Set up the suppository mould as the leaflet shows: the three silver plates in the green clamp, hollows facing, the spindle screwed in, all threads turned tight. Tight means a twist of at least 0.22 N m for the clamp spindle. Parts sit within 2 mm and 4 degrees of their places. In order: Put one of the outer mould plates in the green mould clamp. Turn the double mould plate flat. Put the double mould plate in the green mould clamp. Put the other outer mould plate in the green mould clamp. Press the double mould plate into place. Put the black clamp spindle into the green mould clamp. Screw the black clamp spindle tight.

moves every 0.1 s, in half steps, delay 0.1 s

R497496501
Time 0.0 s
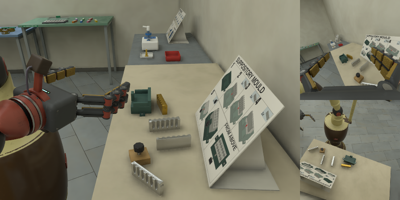C526 R470551379545507589587519455132e407463370

B499505500
B498517500
B496532500
B494543500
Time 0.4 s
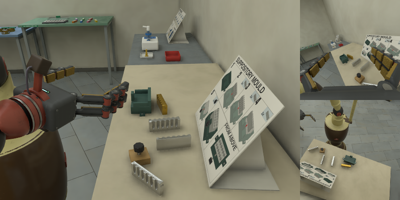C526 R468552384544507589587520455132e404463377

B493546500
B494540500
B496528500
hold
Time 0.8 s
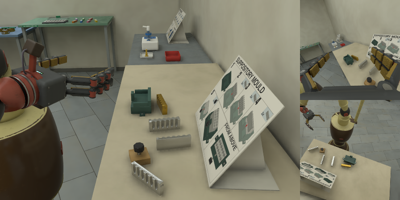C526 R459551400545507589587519455132e397463390

hold
R502500492
hold
hold
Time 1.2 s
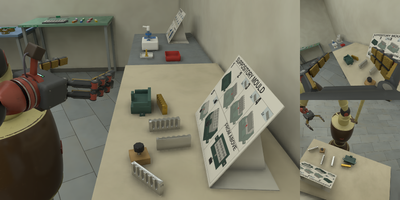C526 R460552399545507589587520455132e397464392

hold
hold
hold
hold
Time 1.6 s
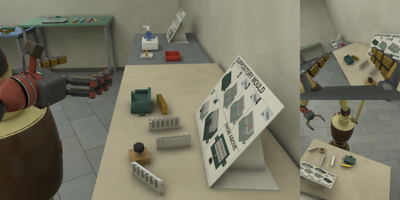C526 R459551400545507589587519455132e396463392

hold
R496498503
R502506501495500502500
R508516497491502504500
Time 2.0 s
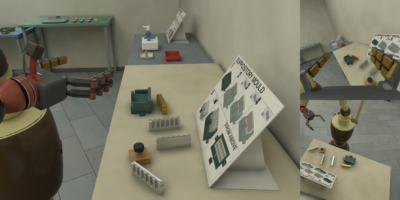C526 R459552400545508589587519455132e397463392

R514528494486504506500
R521540490480504508500
R529552487474504512500
R534562486470506516500
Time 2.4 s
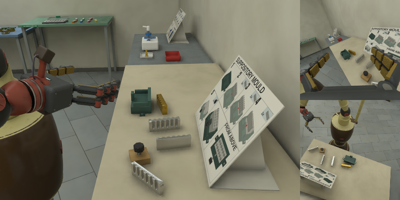C526 R464561397546523586585519450132e398464392

R537568485465508516500
R538570483463508515500
R538574483462508517500
R538578481462510517500
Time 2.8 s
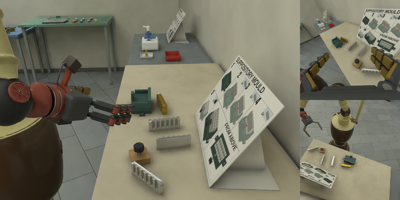C526 R473577394545548575580516442132e402464395

R538580481463510515500
R538580481463508515500
R538582483462508517500
R538582483462508517500
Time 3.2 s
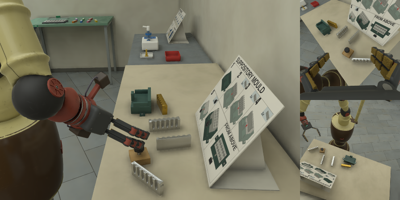C526 R481593390542568560576510436132e406465396

R535578484465508516500
R530572484469508513500
R524558487473508509500
R518544491479506507500
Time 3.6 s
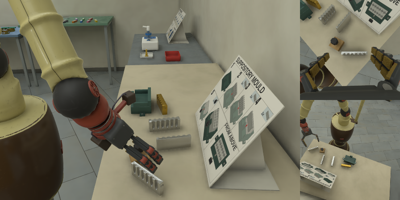C526 R489609386536584541572504430132e415468399

R511528496486504506500
R505516498491502504500
hold
hold
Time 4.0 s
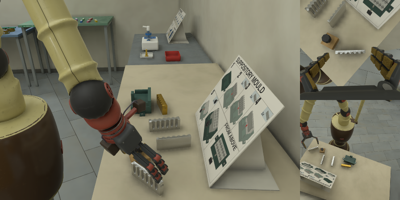C526 R491616385533589533570501429132e420470400

hold
hold
hold
R495496502
R494494504
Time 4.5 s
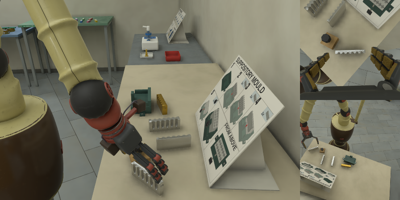C526 R491616385533589533570500429132e419470400

hold
hold
hold
R500508500
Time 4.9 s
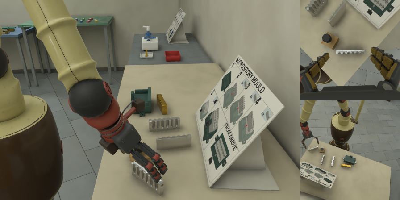C526 R491615385533589533570500429132e419470400

R502522501498502499500
R504536504
R506540505
R505536507
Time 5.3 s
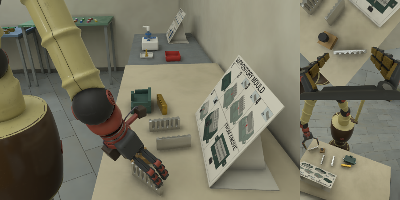C526 R492622385533589532570500428132e423474398

R504528506
R502516505
R500508504
hold
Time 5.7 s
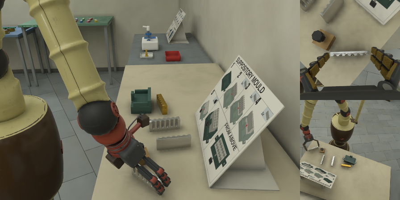C526 R493627386533589532570500428132e426477397

hold
hold
R497498501500502500476
hold
hold
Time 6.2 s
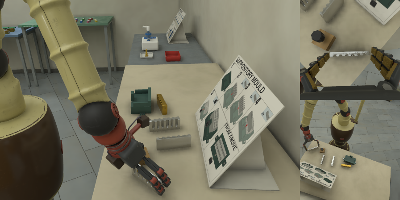C526 R493628386533589532569500428132e426477397

hold
hold
hold
hold
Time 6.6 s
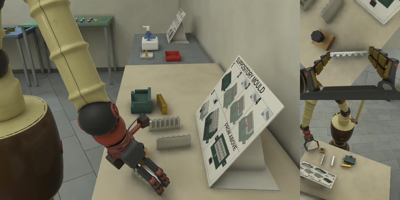C526 R493628386533589532569500428120e426477397

hold
hold
hold
R497482501
R497468501
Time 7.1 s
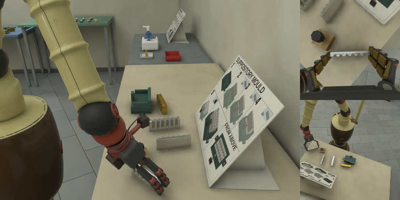C526 R493627386533589532569500428120e426477397

R497448501
R496432504
R497414510
R497408523500502500500
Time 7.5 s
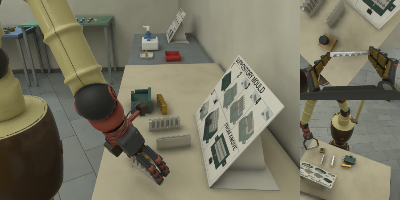C526 R493614387534589531569499427120e419469403

R499428555500510500500
R497458586500514500500
R497480606500518500500
R497488610503518499500
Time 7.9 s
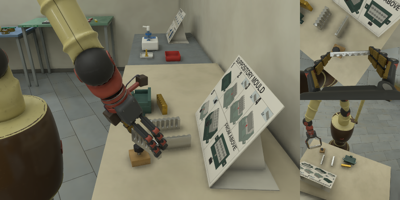C526 R493604403537589527561499421120e411461416

R495492609503518499500
R494492606503518499500
R495492609503518499500
R494494611500518500500
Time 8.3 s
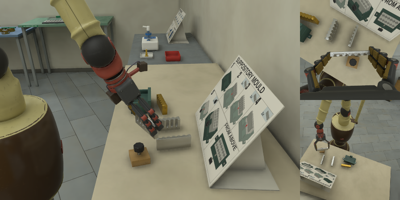C526 R493604423540589523551499414120e408458425

R495494609500518500500
R495494609503518499500
R495496609503518499500
R495498609503518499500
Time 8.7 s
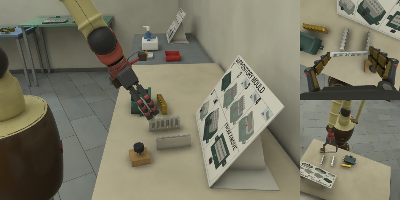C526 R492603446543589516537499407120e405456437

R495500609503518499500
R495500609503518499500
R495500609503518499500
R495502609502516501500
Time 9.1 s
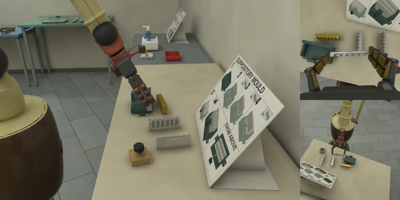C526 R491604472545589509521499402120e405456451

R496504607502516501500
R497504606503518499500
R496502598503516499500
R494500589503514499500
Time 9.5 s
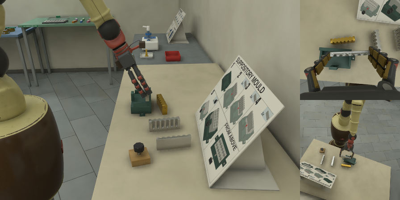C526 R491606492546589503509499400120e409457461

R497500570503512499500
R498500553502508501500
R498500535500506500500
R496498521
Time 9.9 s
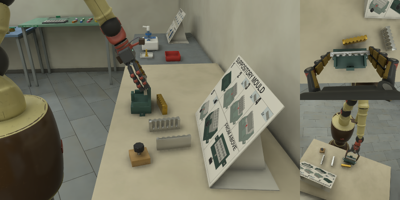C526 R491607508546589499500499400120e411460472

hold
R498494499503500499500
R499496497
hold
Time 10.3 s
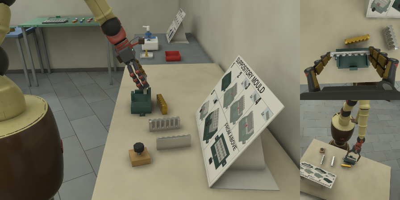C526 R491607509546589499500500400120e410460473

R499498497
R498506490
R497514483
R498524481
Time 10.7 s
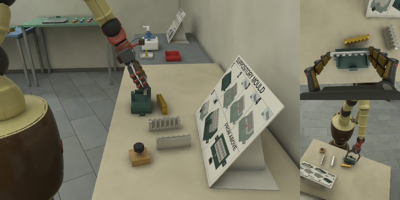C526 R491608508546589499500499400120e411460473

R500530487500502500500
R499534493
R499528497
R499520497
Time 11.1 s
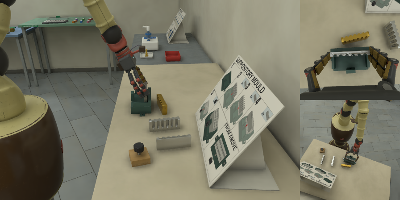C526 R491616506546589499499499400120e416465476

R500512496
R502504496
R504500497
hold
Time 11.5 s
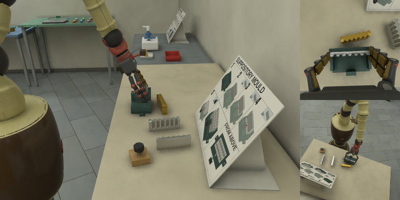C526 R492618506546589499499499400120e417466476

R500498496500500500500
hold
R499496497
hold
hold
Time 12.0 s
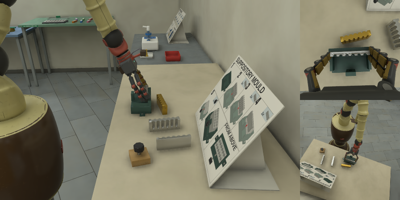C526 R492618506546589499499499400120e418466476

R499498497500500500512
hold
hold
hold
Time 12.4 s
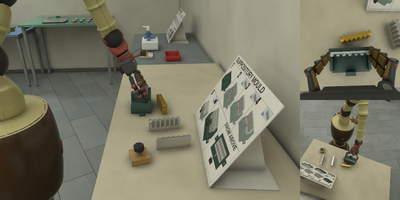C526 R492619506546589499499499400120e418467477

hold
hold
R497494496
R495484497
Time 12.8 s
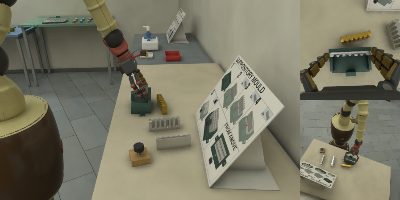C526 R492618506546589499499499400132e418466476

R493470496
R490450497
R489438495499498502500
R494448486493488505500
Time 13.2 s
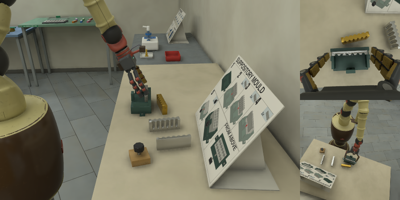C526 R491613506546589499499499400132e414463474

R503468477486478511500
R510488471480474513500
R514498471479472514500
R512502470479470514500
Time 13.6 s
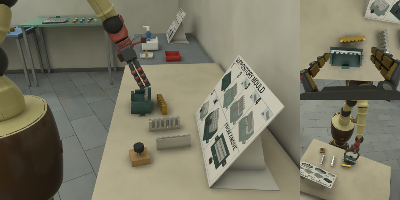C526 R491605502541591497513491401132e411459470

R511500470478470513500
R512498468478470513500
R512500468478470513500
R512500470479470514500
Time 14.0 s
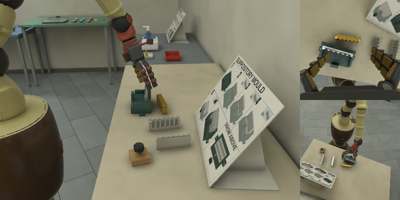C526 R494606495531594489539477411132e416461469

R512500470479470514500
R513500469479470514500
R513502469479470514500
R513504469480470513500
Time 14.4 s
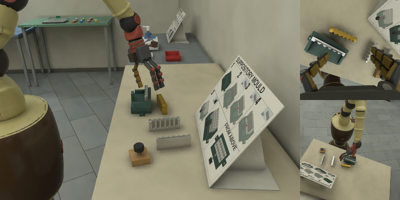C526 R497607490525595482558471424132e419462469

R513504469480470513500
R514504467481470515500
R512506466481472515500
R513506469483472516500
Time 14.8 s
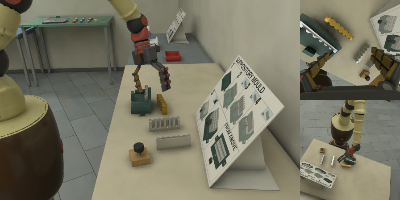C526 R500608484519595474577469444132e424465470

R513506469483470516500
R514508467485470517500
R512510466484470519500
R514510467484470519500
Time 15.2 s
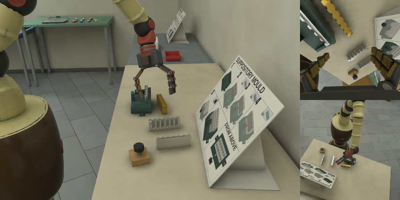C526 R503611477513593465592475469132e431470471

R513508469485470517500
R513508469485470517500
R512508466485470517500
R513508469486472515500
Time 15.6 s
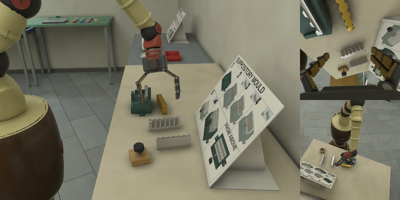C526 R506613471509590458598485490132e435473471

R512508472487474513500
R509506478489478513500
R506504483491484509500
R504500487495490506500
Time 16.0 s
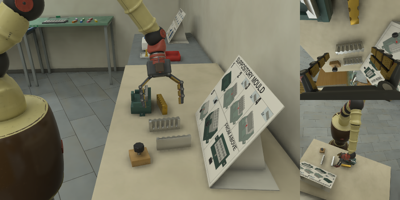C526 R509615465508587451599498512132e440477472

R503498490496494503500
hold
hold
hold
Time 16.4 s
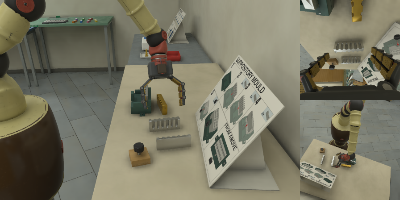C526 R510616464508586449599500515132e440478472

hold
hold
R498498495
R499498493
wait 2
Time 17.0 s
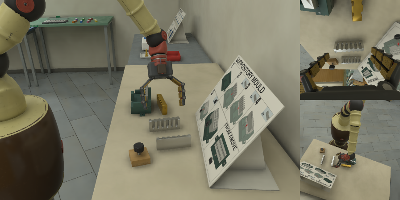C526 R510616464508586449599500515132e440478472

hold
R497506492
R496516485
R497528479
R497532479
